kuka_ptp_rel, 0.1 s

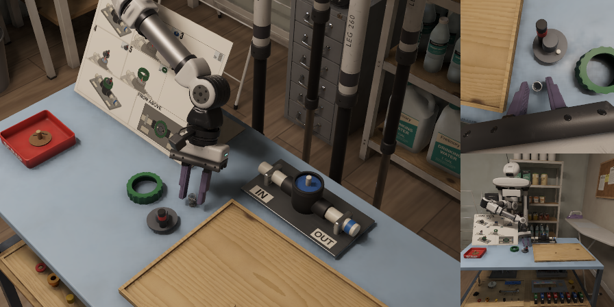R joints 36 99 -113 127 -126 58 82, 677 179 27, 42 17 -89, 38 -92 0, 31. Torso joints 672. Base. Camera 1258 893 1018, -51 -52 -69, -71 70 -1

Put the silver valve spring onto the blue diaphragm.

GRIP(0.0)
